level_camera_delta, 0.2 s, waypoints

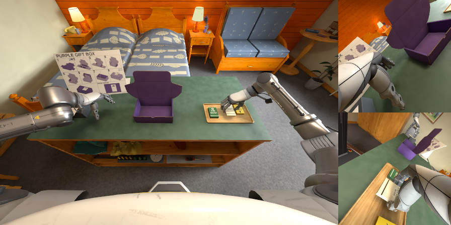R 390 574 447, 0 100 0, -100 0 1, 53, tips 13 16 134, 25 85 135, 6 85 135, -11 85 132. L -357 497 389, 2 100 4, -35 5 -93, 104, tips 9 10 133, 25 -113 135, 6 -112 135, -11 -113 131. Base. Head 0 52. Camera 626, 0 80 60, 100 0 0

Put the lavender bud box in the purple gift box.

R494451499500500500485t501517497i499490499m500495499r500498500 L500500500t500500500i500500500m500499500r500500500 B500500500
